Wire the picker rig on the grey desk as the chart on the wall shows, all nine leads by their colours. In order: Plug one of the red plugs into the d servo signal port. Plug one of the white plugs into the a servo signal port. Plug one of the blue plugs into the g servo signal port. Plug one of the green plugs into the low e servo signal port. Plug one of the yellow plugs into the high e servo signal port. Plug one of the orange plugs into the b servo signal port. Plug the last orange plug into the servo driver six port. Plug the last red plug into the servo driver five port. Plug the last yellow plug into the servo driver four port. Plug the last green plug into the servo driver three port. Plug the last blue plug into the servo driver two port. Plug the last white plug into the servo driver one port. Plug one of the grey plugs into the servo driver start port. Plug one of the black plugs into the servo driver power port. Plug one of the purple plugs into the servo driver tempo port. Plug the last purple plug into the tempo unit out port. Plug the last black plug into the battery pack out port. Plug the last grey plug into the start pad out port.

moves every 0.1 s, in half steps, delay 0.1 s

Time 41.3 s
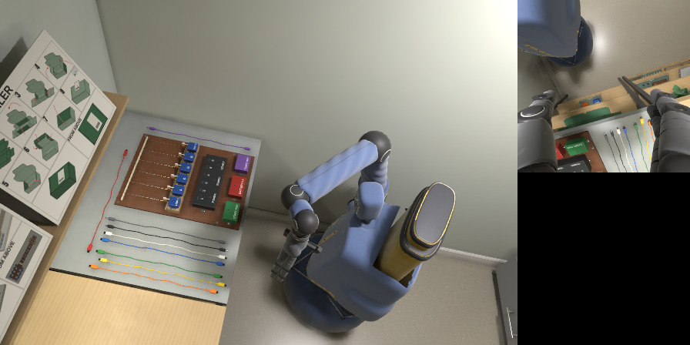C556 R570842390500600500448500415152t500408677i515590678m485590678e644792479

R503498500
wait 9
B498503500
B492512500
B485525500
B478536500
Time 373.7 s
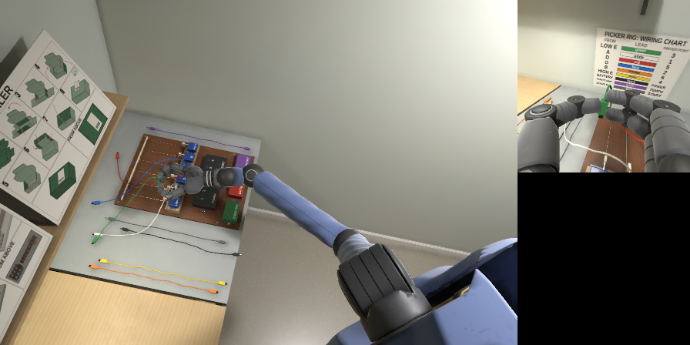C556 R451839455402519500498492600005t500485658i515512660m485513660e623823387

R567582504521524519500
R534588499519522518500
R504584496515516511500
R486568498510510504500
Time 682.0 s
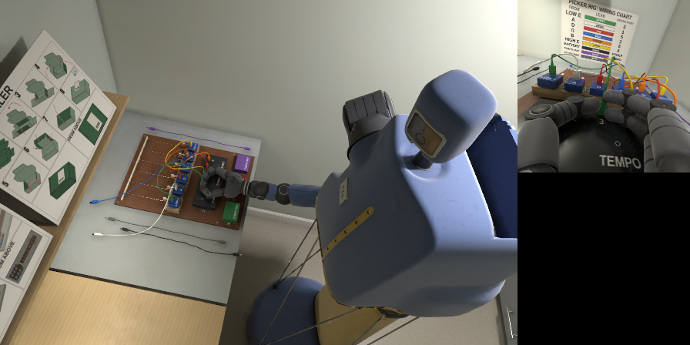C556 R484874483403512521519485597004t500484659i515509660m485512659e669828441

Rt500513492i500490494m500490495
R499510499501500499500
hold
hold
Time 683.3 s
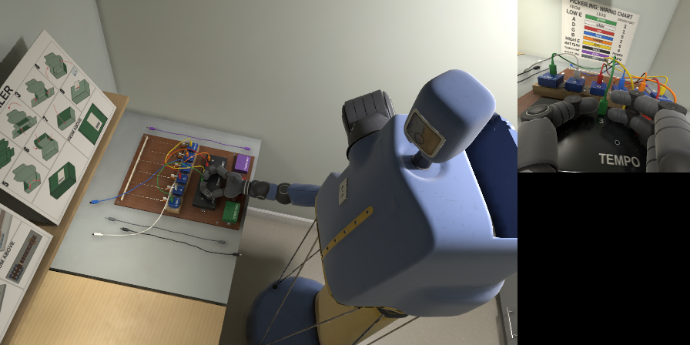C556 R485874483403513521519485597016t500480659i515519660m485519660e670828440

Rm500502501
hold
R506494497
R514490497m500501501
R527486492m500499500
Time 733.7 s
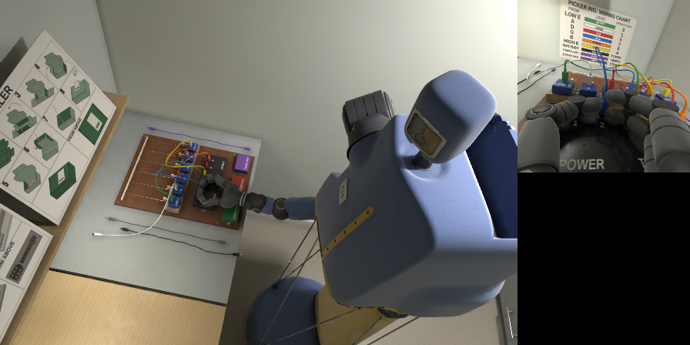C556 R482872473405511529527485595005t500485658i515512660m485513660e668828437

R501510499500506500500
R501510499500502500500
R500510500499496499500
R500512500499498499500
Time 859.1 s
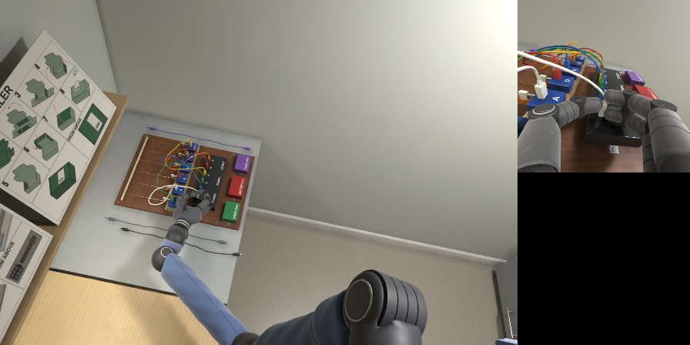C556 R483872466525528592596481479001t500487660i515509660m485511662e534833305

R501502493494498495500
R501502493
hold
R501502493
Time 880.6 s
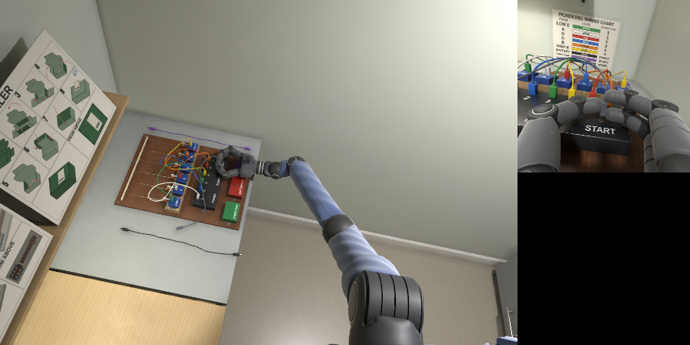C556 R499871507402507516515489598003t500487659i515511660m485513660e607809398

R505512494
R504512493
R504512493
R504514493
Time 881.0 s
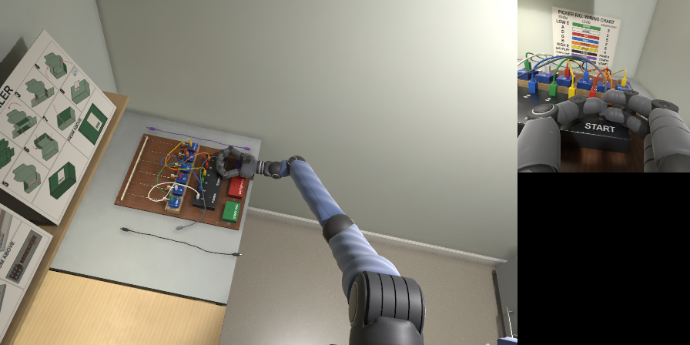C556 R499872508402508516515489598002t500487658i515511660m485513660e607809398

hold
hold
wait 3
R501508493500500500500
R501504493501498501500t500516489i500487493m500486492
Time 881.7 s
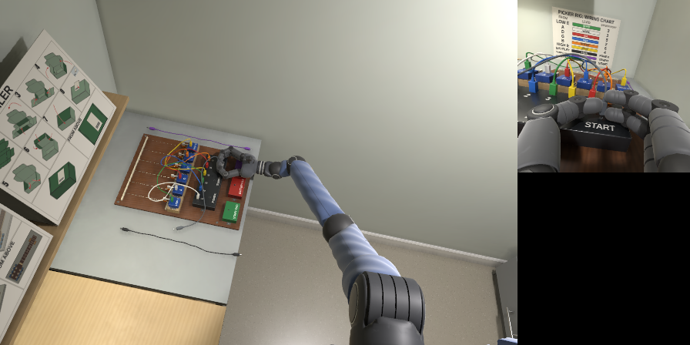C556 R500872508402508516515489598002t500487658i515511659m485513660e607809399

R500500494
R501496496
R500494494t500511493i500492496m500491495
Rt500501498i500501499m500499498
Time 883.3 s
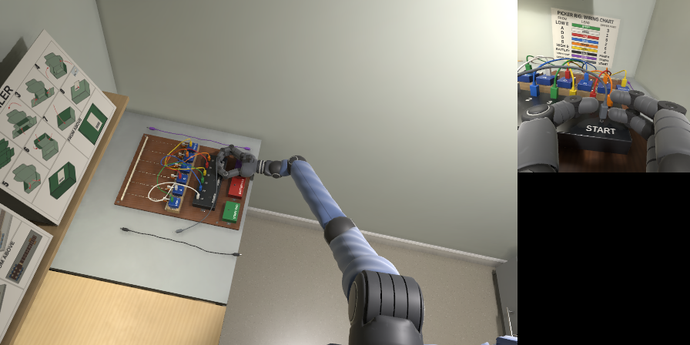C556 R499871507402509516515491598015t500480659i515518660m485518660e609811396

R500494497t500505500i500495500
Ri500495500m500495500
Rt500501500i500494500m500499500
Rt500498500i500495500
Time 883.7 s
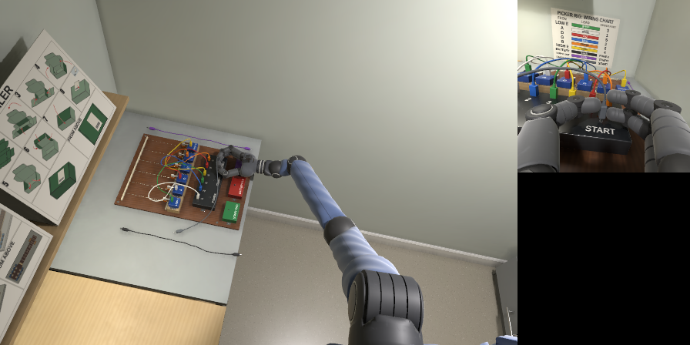C556 R499871507402509516515491598007t500484659i515512661m485515661e609810396

Ri500494500
Ri500494499
Ri500494499m500500499
Rt500504498i500497498m500497498
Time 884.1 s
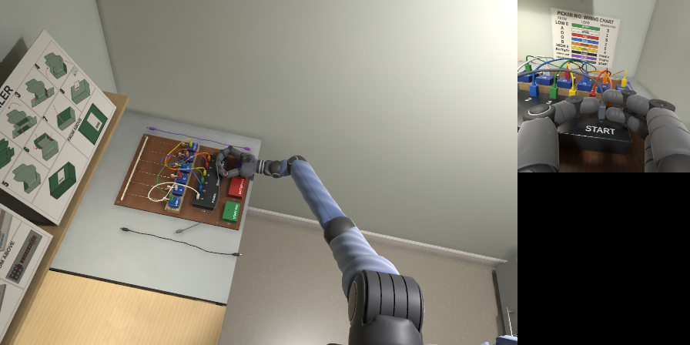C556 R499871507402509516515491598006t500482659i515507661m485514661e609811396

Rt500510495i500494495m500492496
Rt500513493i500491494m500490495
Rt500512493m500490495
Rt500512494i500491495
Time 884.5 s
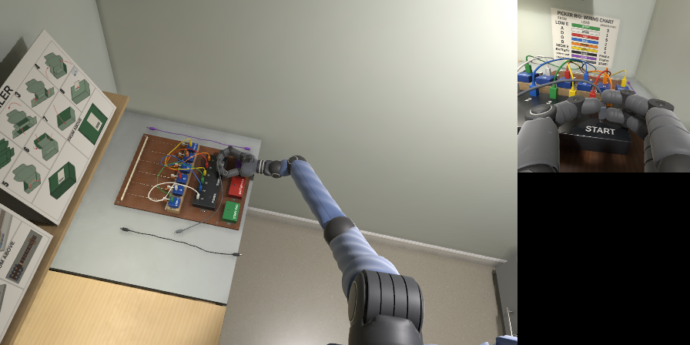C556 R499871507402509516515491598001t500485658i515506659m485512659e609811396

R501498496t500512494i500491495m500490495
R501500496m500489495
R501502496t500512493i500490494
R501506496t500514492i500489494m500487494
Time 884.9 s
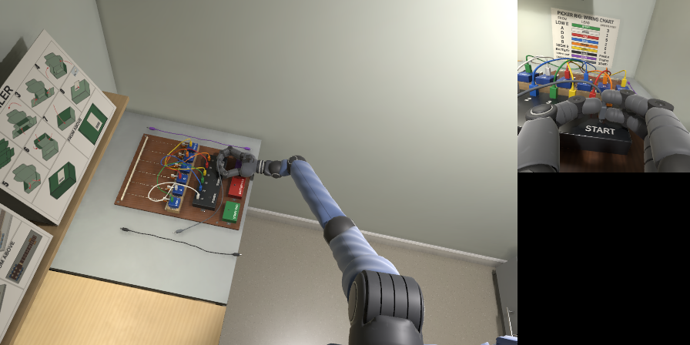C556 R499871507402509516515491598001t500486658i515506659m485513659e608810397

R501508496t500515491i500487493m500486493
R503508494
R501510493t500515491
R501512493
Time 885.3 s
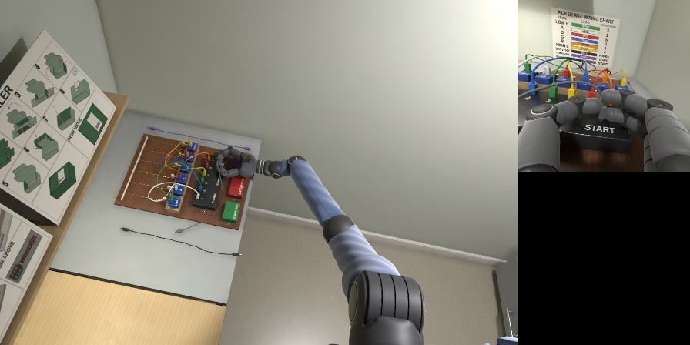C556 R499872508402508516515490598000t500486658i515505660m485512659e608809398

R501514493
R501516493
R501514493
R501514493
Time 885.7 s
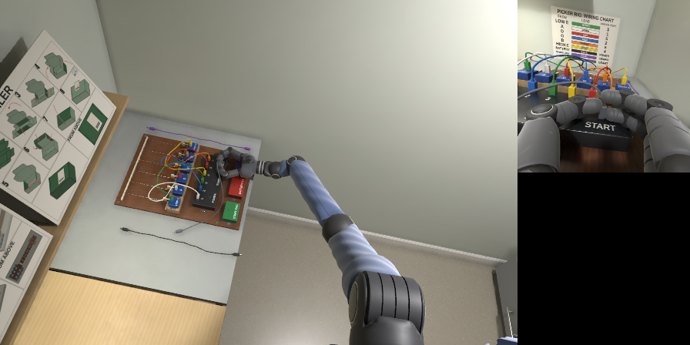C556 R499873508402509516515490598000t500486658i515505660m485512660e607809399

hold
hold
R500510494
R500504494
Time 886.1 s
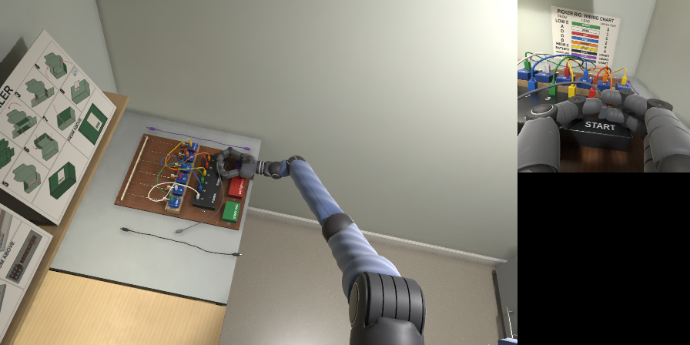C556 R499873508402509516515490598000t500486658i515505660m485512659e607809399

R500500494
R500496494
hold
R500496494
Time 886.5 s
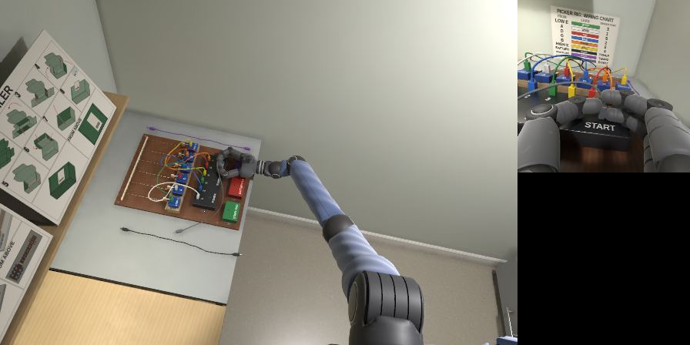C556 R499873508402509516515491598000t500486658i515505660m485512660e608810398

hold
hold
R500494494t500513492i500490493m500488494
Rt500506496i500499497m500495497
Rt500497500i500509500m500503500
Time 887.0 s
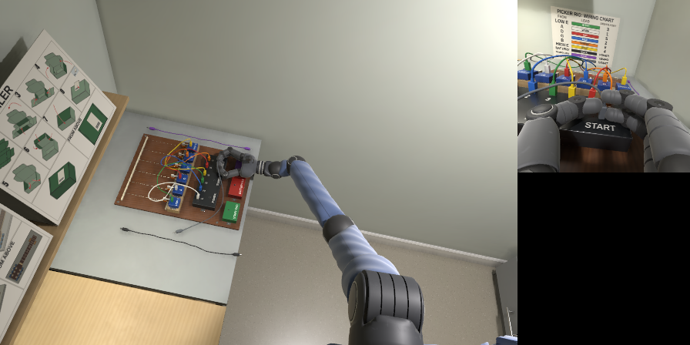C556 R499873508402509516515491598000t500486658i515505660m485512660e608810398

Rt500494501i500512500m500506500
R501494496t500494501i500511500
R504494496m500504501
Ri500502501m500501501
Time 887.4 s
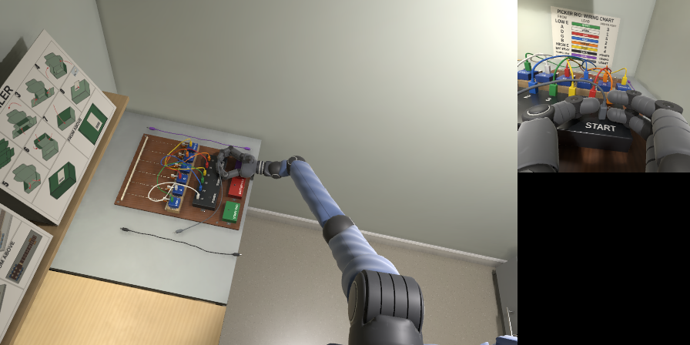C556 R499872508402509516515491598015t500480658i515518659m485518660e608810397

Rt500501500
Rt500501500
hold
R501494496
R507490495
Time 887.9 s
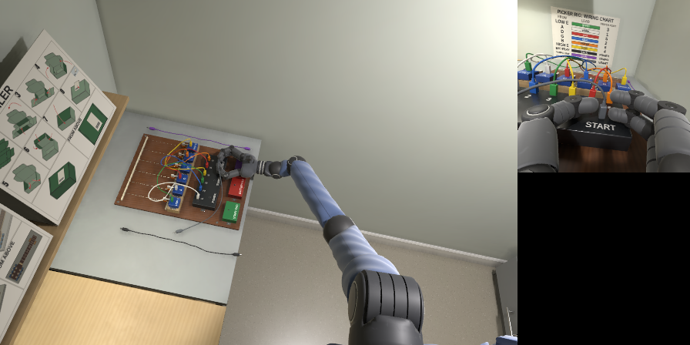C556 R500872508402509516515491598015t500481658i515518660m485518661e608810397

R515486492t500498500i500502499m500502499
R528482490
R535480489i500502500
R533476487510500495500m500501500
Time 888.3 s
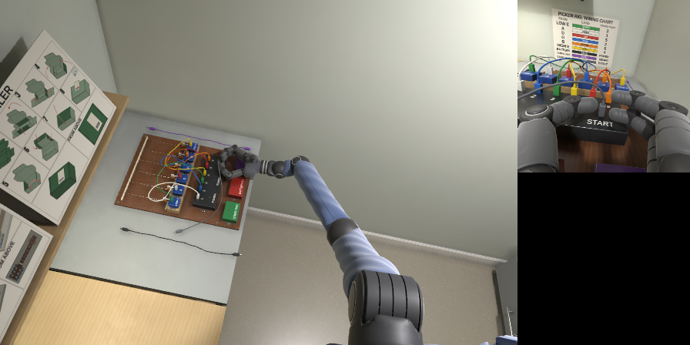C556 R505870507402509516515491598019t500479659i515520660m485520660e614811394

R526468486521500492500
R528458482532500486500
R530452476540502483500
R535446467546504480500
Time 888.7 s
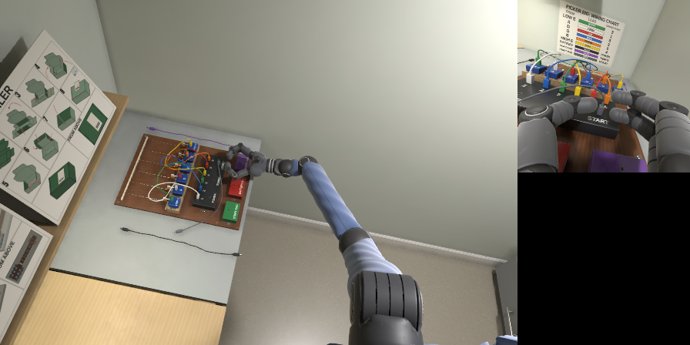C556 R511862504403516519514468594019t500479658i515520660m485520660e626815384

R537444460546506477500
R536444452547510475500
R533448443546514474500
R531454434543518474500
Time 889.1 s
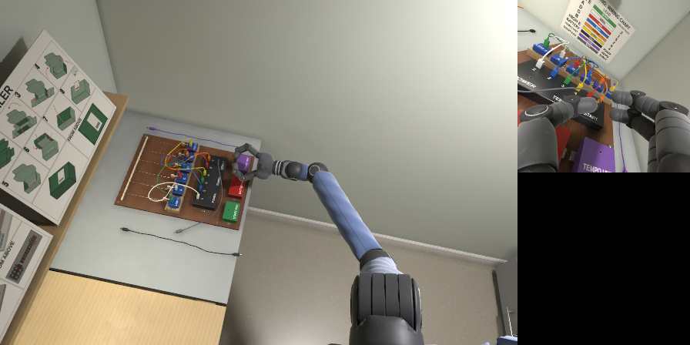C556 R518852494409525533510437577019t500479658i515520660m485520660e644820366

R527458424541520473500
R523464410537524469500
R520472399531526466500
R515482389521530462500
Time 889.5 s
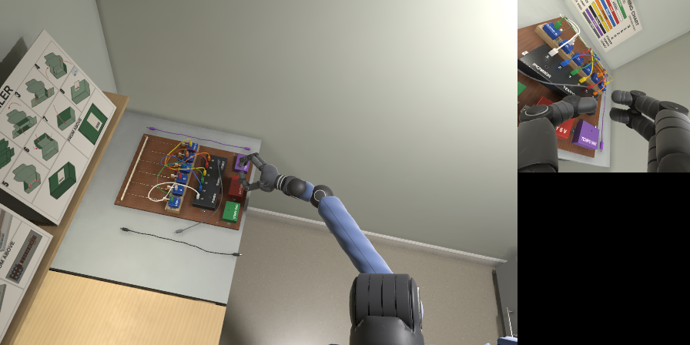C556 R524845477423534554503417556019t500479658i515520660m485520660e654825340

R511492382513530460500e488534369
R508502379503530459500e471534381
R504514381494528459500
R501526384483522460500
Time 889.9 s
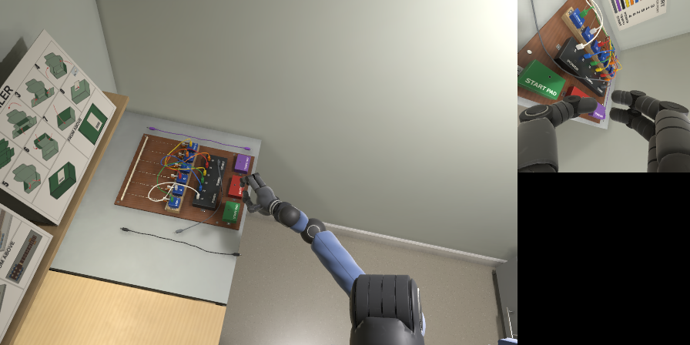C556 R528845452449551569489416553019t500479658i515520660m485520660e651831314

R498536390473518459500
R497546397464514459500
R496556404459512462500
R495564414455510466500
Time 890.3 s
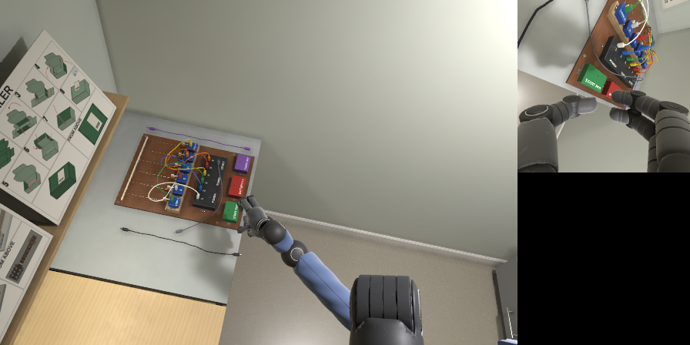C556 R529855430474577558475436573019t500479658i515520660m485520660e644835311

R494568424452510469500e379542475
R489570433449512475500e344548454
R488570442448514479500e346538464
R488568454450516486500e359528476
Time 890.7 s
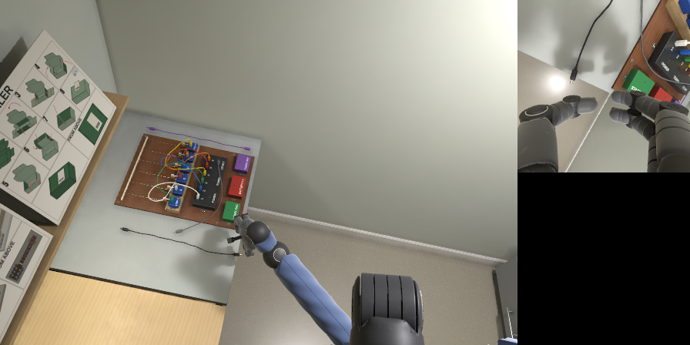C556 R528870415492595529473470591019t500479658i515520660m485520660e618843302

R492560465457516490500e389516493
R493548475466512493500e417510502
R495536482476510494500e441506508
R497522489484506496500e464504510
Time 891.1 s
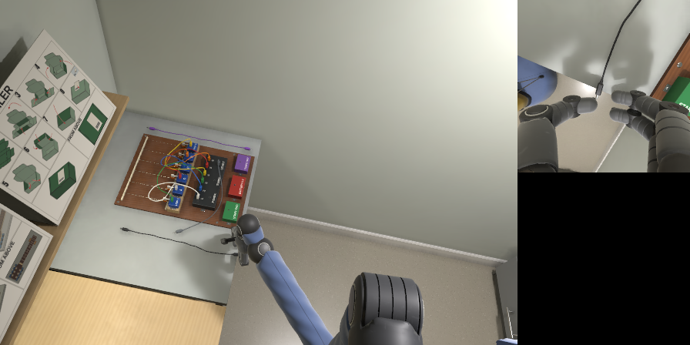C556 R527881408498600504481495598019t500479658i515520660m485520660e600845299

R500512494491504498500e478502509
R500504497496502499500e488500508
Re493500507
hold
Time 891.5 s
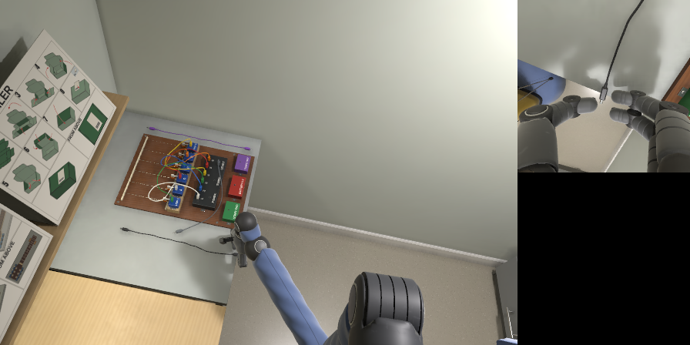C556 R527883407499600500482500598019t500479658i515520660m485520660e597845300

hold
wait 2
R503498500
hold
hold
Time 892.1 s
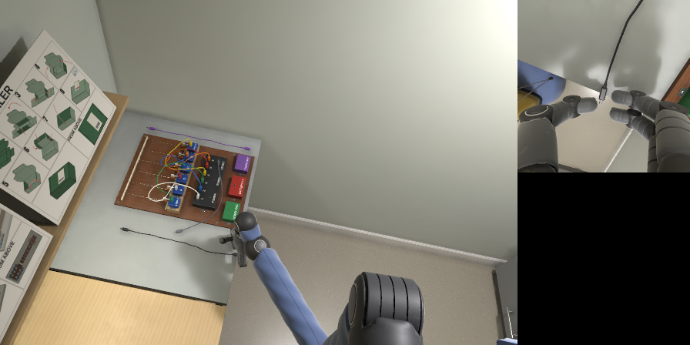C556 R527883408499600500482500598019t500479658i515520660m485520660e597845300

hold
R499498499
R494500497500502500500
R490502496
R491502495500502500500
R491500495500504500500
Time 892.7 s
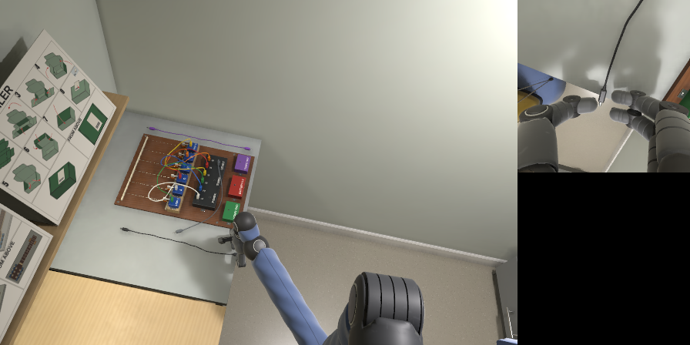C556 R525884408499600500483500599019t500479658i515520660m485520660e597845301

R491500495
R490502496501502499500
R490502496501502499500
R491500495500502500500
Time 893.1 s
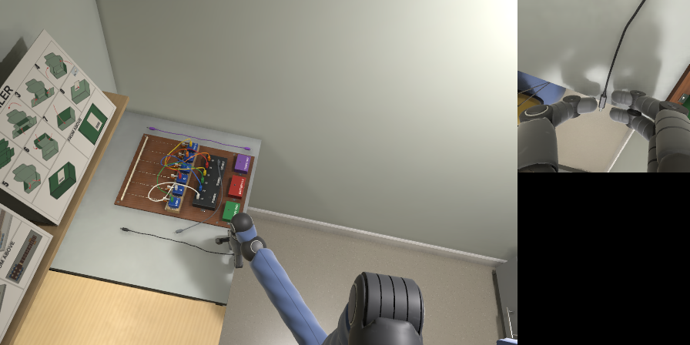C556 R523885407500600500485500599019t500479658i515520660m485520660e598845303

R491500495499504501500
R493502496
R500504497
R506504500
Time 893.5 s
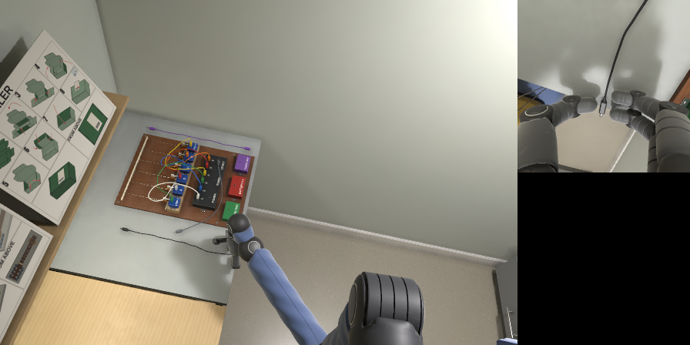C556 R521886407500600500487500599019t500479658i515520660m485520660e597845303

R507504498
R507504498
R507506498
R506506500
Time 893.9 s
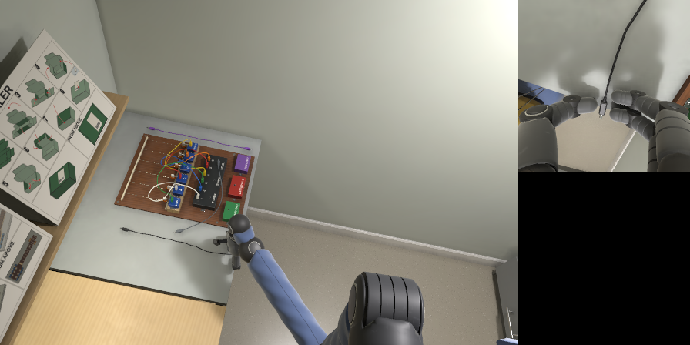C556 R522887407500600500487500599019t500479658i515520660m485520660e597845302

R504504498
R504504498
R506506497
R501496499
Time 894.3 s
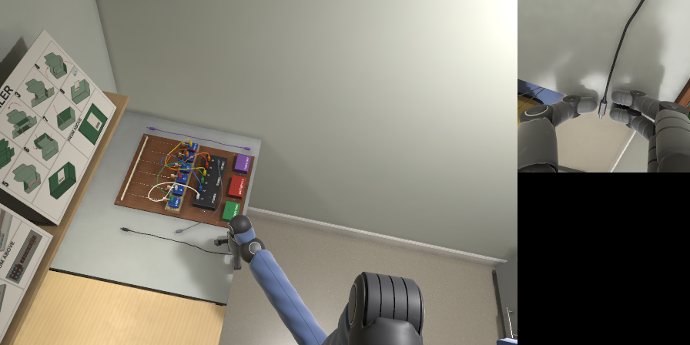C556 R523889407500600500487500599019t500479658i515520659m485520659e598845301

R500496497i500500501m500500501
hold
hold
hold
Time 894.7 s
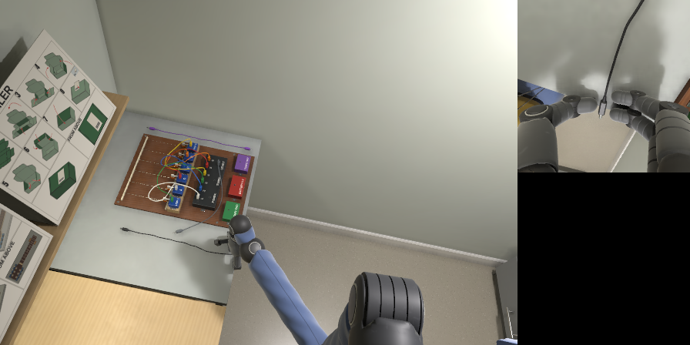C556 R523888407500600500487500599019t500479658i515520660m485520660e598845302

hold
Rt500505500i500495500m500495500
R500498497501498499500
R500500497i500495500m500495500
R503500497500500500500t500503500i500495500m500495500
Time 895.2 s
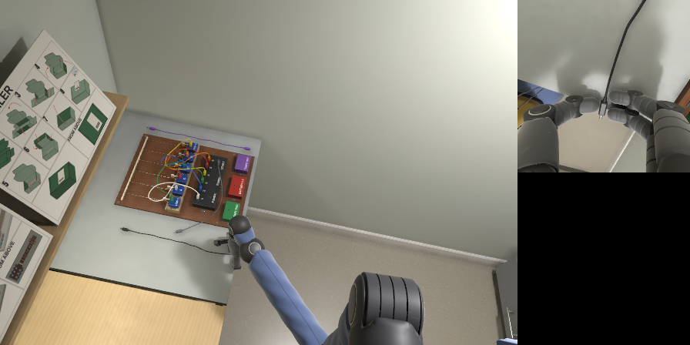C556 R523888407501600501486500599010t500483658i515516660m485516660e599845302

Rt500503500i500495500m500495500
Rt500503500i500495500m500495500
Rt500499500i500499500m500499500
R501502499t500502499i500498499m500498499
Rt500504498i500497498m500496498
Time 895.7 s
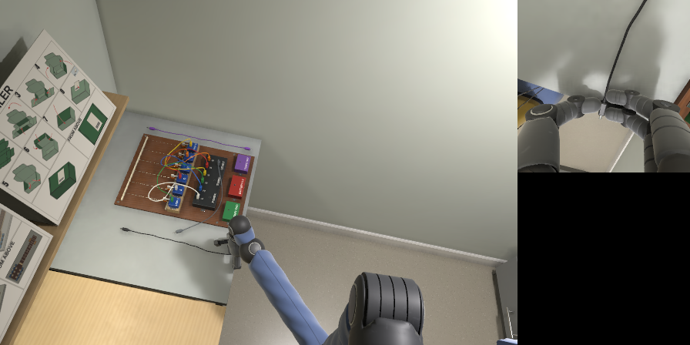C556 R523888407500600500487500599006t500484659i515512660m485512660e598845302

Rt500506497i500496498
R503498497m500496498
R503494497
R501486499
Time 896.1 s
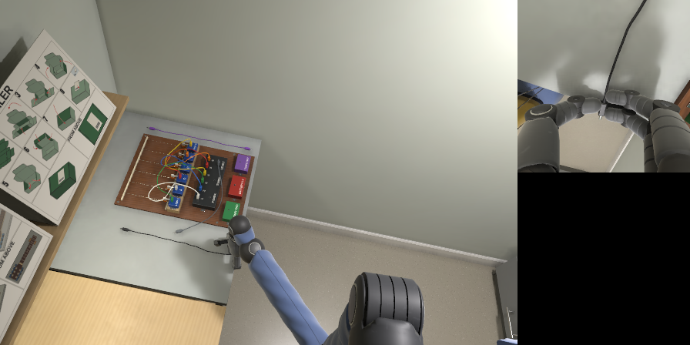C556 R523888407500600500487500599005t500485658i515512660m485512660e598845302

R501480499t500503499i500497499m500497499
R501476499
R500474497
R500482497
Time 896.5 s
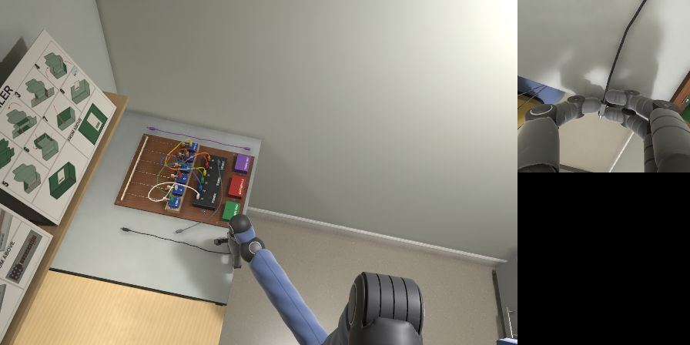C556 R523885407500600500487500599005t500485658i515512660m485512660e598845303

hold
hold
hold
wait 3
R499474507507506501500t500505497i500496498m500495498
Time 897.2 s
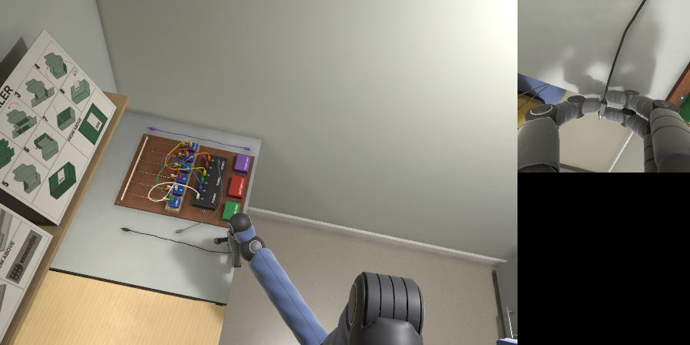C556 R523884407500600500487500599005t500485658i515512660m485512660e598845303

R496448516514514499500
R495426528520526502500
R493418540523534505500t500506497i500495498
R489416550524542506500m500494497
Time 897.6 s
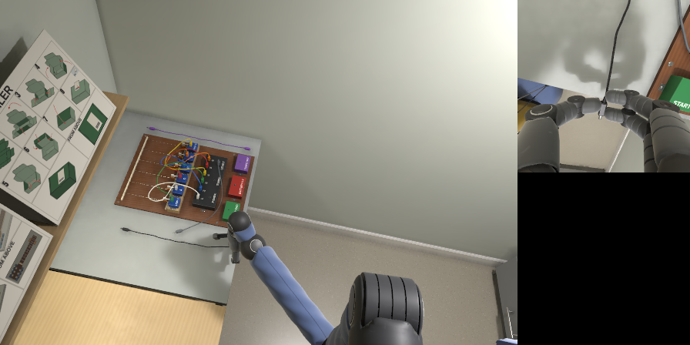C556 R522872412500599511501489599004t500485658i515512660m485512660e609844315

R487422559524548506500t500507496i500494497
R488432566522552509500t500508496m500493497
R487442573520552511500
R485454578520552508500i500494497
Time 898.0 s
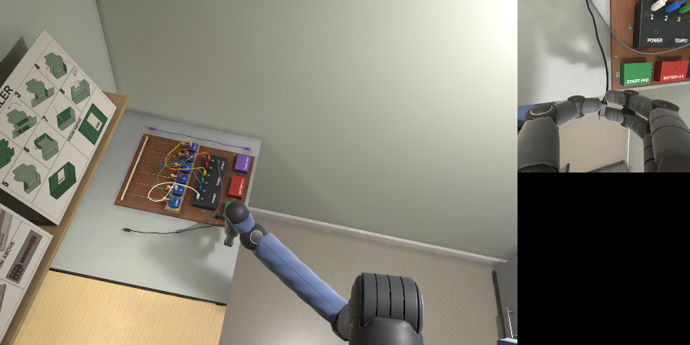C556 R519857425503596528536473589004t500485658i515511660m485512660e618838341

R481462586522552509500
R479476584525542520500
R480490574530528530500
R485502552533512538500
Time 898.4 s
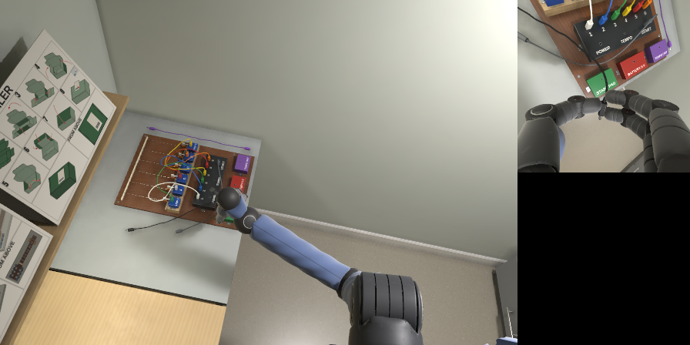C556 R514851444505591542566466567004t500485659i515511660m485512660e623830361

R490506534536498544500
R494508524534486540500e518546353
R495510520531480531500e508542355
R494516521531474528500e515526378
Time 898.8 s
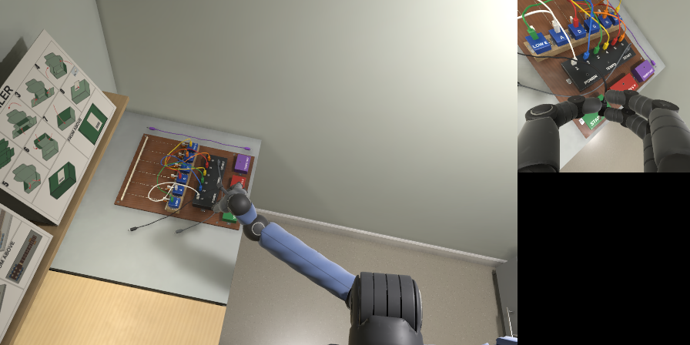C556 R511852453480577560574471561004t500485659i515511660m485512660e629836340

R492522523532466530500e532512404
R491526522531460531500e548496436
R489526520530458533500e558484472
R488526519527456536500e561476505
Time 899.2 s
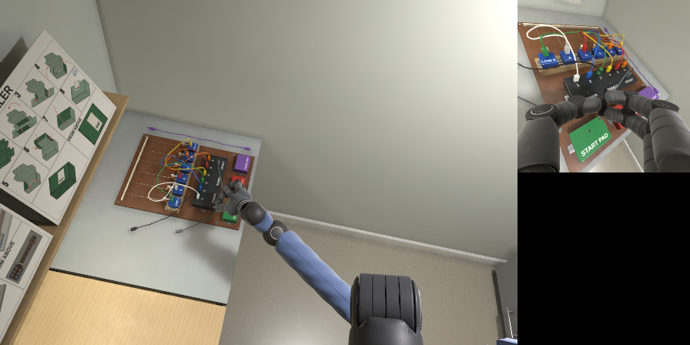C556 R507856459452557566564471571004t500485659i515511660m485512660e637835328

R487526518521454536500
R485528516516452536500
R481530515511450535500
R479528514507452534500
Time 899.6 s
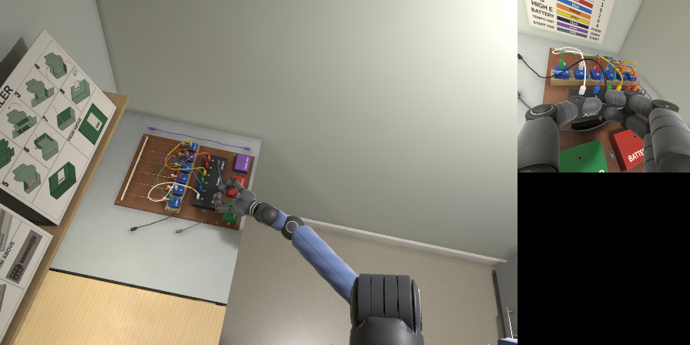C556 R502862463421533552545474585004t500485659i515511660m485512660e645830338

R478522512500456530500
R479518508495462526500
R482514505495470520500
R487510502496478513500
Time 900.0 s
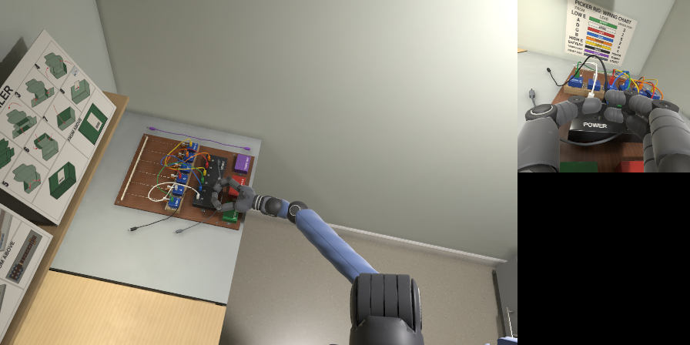C556 R497867465405515527524481595004t500485659i515511660m485512660e641826356

R492504500496486507500
R494500500
R499498499499498501500
Rt500506497i500496498m500495497
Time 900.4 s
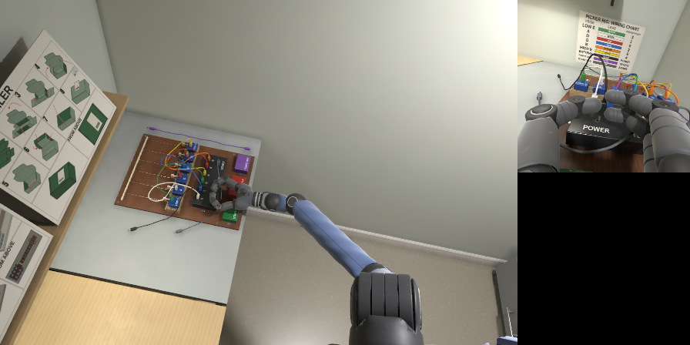C556 R495868466402511518517485597004t500485659i515511660m485512660e639824361

R503498497
hold
hold
hold
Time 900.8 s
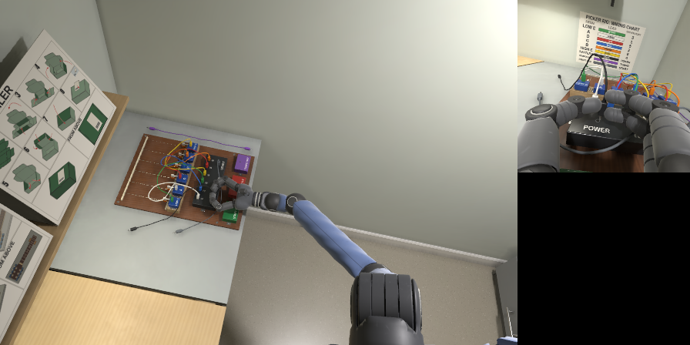C556 R495868466402510518516485597004t500485659i515511660m485512660e639824361

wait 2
R497500497503498497500
R493506496503498494500
R490508496503498494500
R491508495503500494500
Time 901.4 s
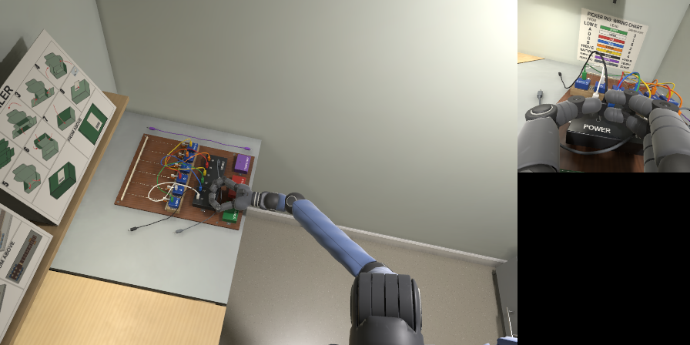C556 R494870465402513517515483597004t500485659i515511660m485512660e639824363

R494504497
hold
R501496499501500499500
hold
